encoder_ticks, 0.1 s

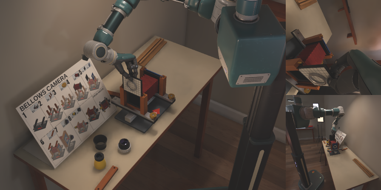R joints 97 36 -125 88 119 -104 163, 410 -202 269, -43 26 -86, -61 -79 6, 0, tips 15 38 124, 24 53 126, 7 53 125, -10 43 56, -22 41 51. Torso joints 881. Base. Camera 476 1046 1293, -7 -74 -67, -100 9 0
3149,2457,622,3048,3397,868,3902,0,15,38,124,24,53,126,7,53,125,-10,43,56,-22,41,51,881,0,0,2048

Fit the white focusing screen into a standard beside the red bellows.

3126,2440,603,3025,3390,897,3887,0,16,51,119,22,45,123,6,48,123,-11,43,55,-21,41,51,882,0,0,2048
